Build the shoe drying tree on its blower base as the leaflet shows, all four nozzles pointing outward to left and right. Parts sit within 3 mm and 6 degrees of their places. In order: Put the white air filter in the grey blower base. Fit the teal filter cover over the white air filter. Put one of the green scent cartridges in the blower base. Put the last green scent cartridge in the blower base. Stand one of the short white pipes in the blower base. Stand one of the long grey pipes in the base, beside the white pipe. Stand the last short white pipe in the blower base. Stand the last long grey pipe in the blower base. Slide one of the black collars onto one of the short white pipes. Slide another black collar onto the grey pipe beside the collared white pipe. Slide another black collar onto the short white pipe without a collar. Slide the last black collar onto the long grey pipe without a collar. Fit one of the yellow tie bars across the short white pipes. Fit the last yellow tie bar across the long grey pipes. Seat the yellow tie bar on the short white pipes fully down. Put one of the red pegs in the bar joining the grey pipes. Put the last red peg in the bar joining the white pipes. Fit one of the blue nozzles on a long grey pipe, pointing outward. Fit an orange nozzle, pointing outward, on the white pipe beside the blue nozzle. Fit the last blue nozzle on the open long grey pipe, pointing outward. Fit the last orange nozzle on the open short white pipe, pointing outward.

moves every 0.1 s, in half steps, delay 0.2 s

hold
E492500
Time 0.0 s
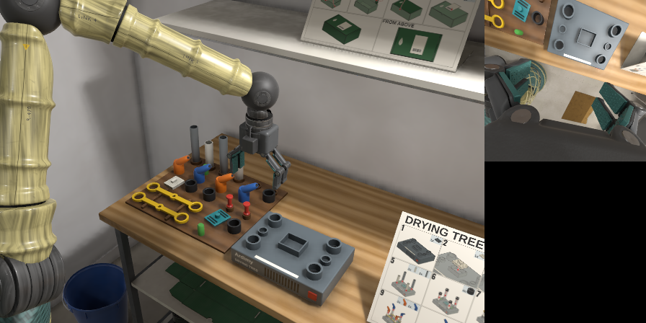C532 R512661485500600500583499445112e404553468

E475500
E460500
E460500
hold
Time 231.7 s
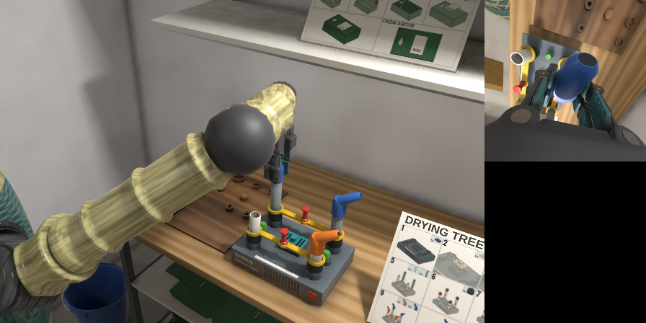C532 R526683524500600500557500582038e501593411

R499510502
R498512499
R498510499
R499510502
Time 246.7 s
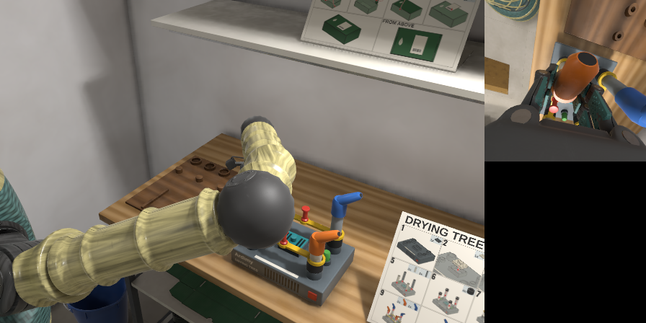C532 R511697500500600500557500582038e508606384

R497508500
R497508500
R496510502
R496510502
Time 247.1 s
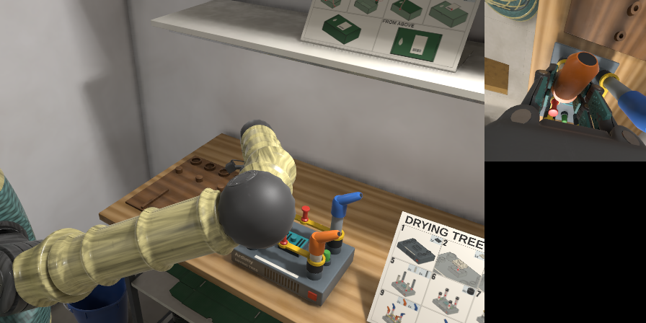C532 R511699500500600500557500582038e508607385

R496510502
R496510502
R496510502
R496510502
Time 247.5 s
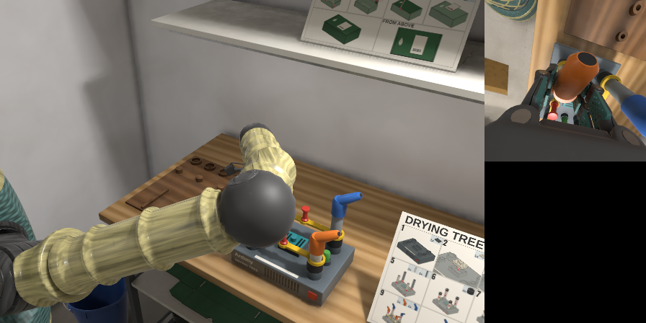C532 R510701500501600500557500582038e508607386

R497510500
R499508502e504508501
hold
hold
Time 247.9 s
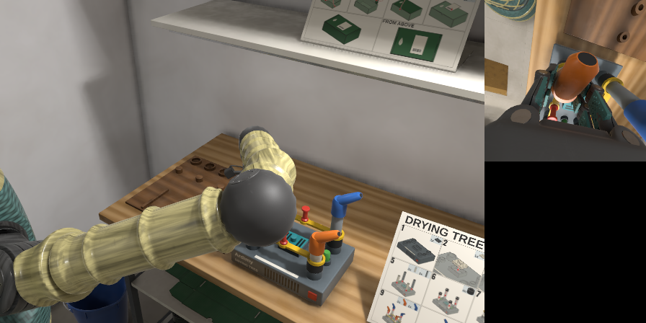C532 R510703500500600500557500582038e509608386

hold
hold
R500500500500500500500
hold
hold
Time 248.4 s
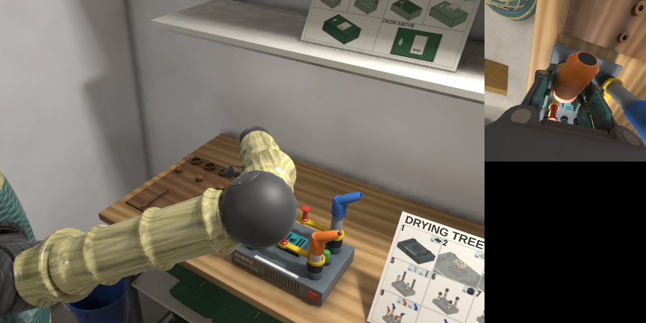C532 R510703500500600500557500582038e509608386

hold
R499500502500500500540
R499500502500500500540
R499500502500500500540
R499498502500500500540
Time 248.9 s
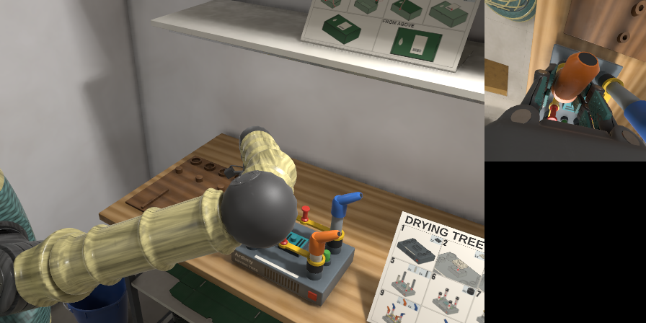C532 R510704500500600500557500582056e509608386

R498498499500500500534
hold
hold
hold
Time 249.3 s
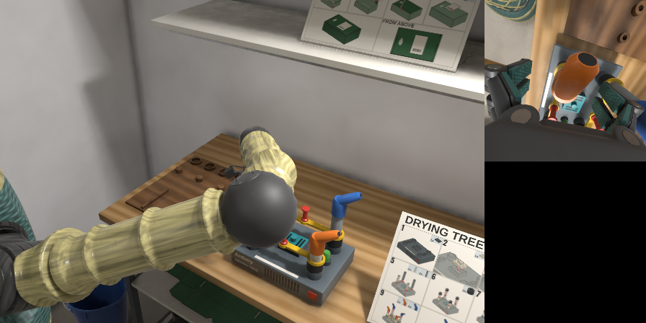C532 R510703500500600500557500582112e509608386

R499498502
R499492502
R500482500500500497500
R500464500
R497446500
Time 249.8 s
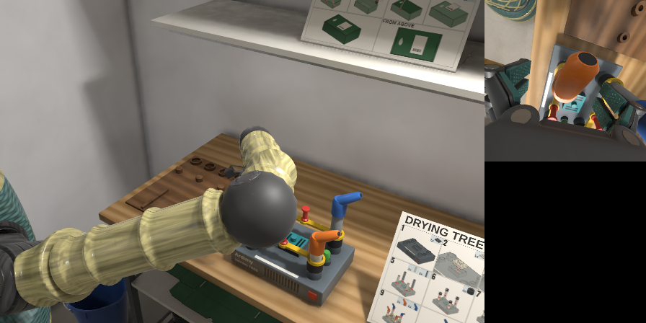C532 R510702500500600500557500582112e508607386

R497436500500502500500e491486486
R501436498500504500500
R507446492500516500500
R510454488500530500500
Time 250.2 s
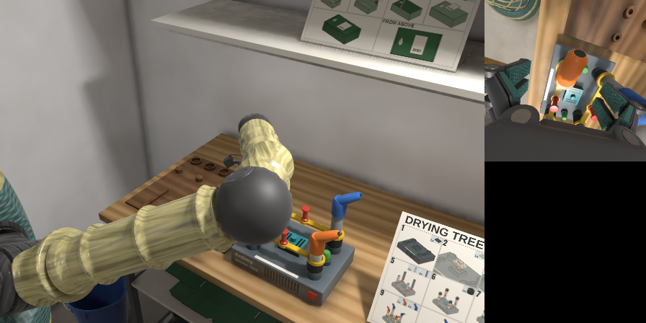C532 R510691500501600500558499582112e506604383

R516458479499544502500
R519458475499556502500e485486474
R525458471498564499500e482486471
R526460470498568499500e480482472
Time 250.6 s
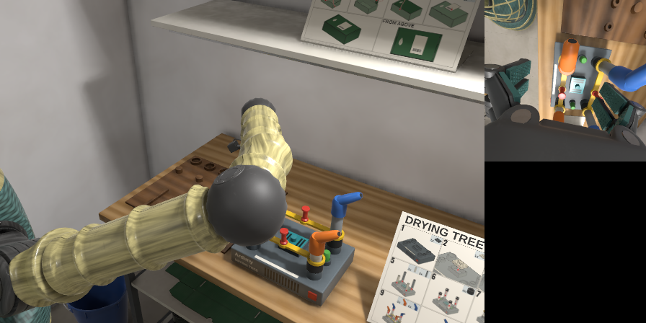C532 R513681496500600500577500564112e503601378

R528462468500572500500e478480473
R528464468500572500500e477478475
R528466468498572499500e476476476
R528468468498570499500e476476479
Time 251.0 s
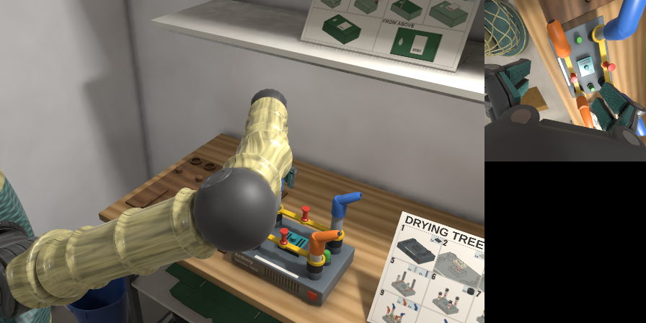C532 R519672490500600500599500517112e498597371

R526470470500570500500e492502472
R526472467500572500500e517544465
R529476467498572499500e529568464
R532478467498572499500e528568468
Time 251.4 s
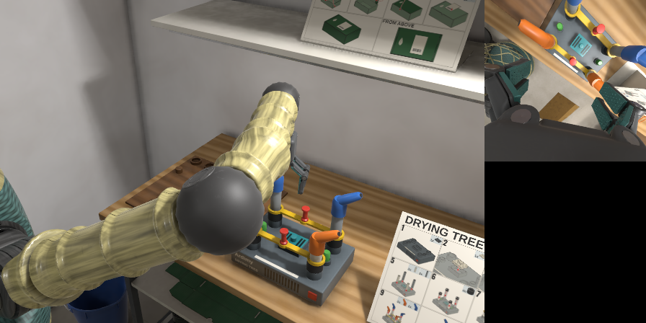C532 R525665483501600500593500464112e497599365

R528476468499570502500e524562473
R523476470500568500500e518552476
R521484473498564499500e514544481
R521490476498556499500e512536486
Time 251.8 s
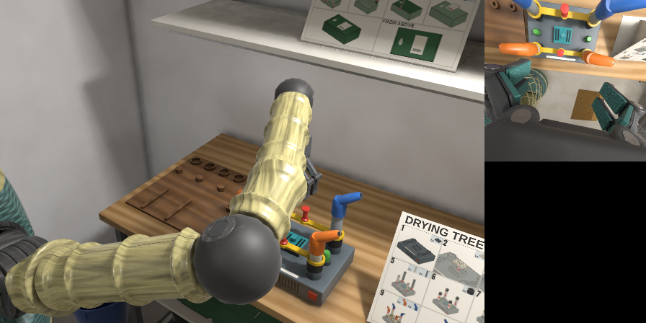C532 R532660475500600500561500421112e502612358

R517496480499544502500e508530488
R513498485500534500500e505524491
R506502490500522500500e507522495
R501504496500514500500e508522497
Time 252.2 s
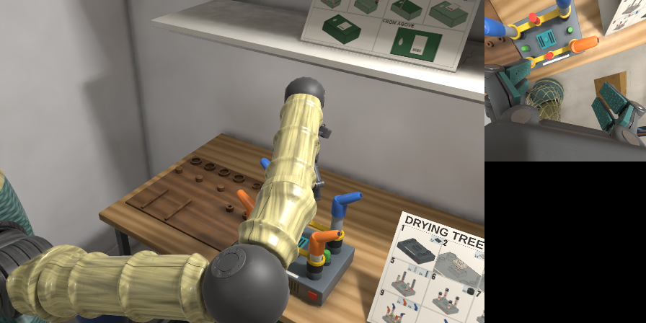C532 R536659470500600500526500404112e504620355

R501506498
R500502500
hold
hold
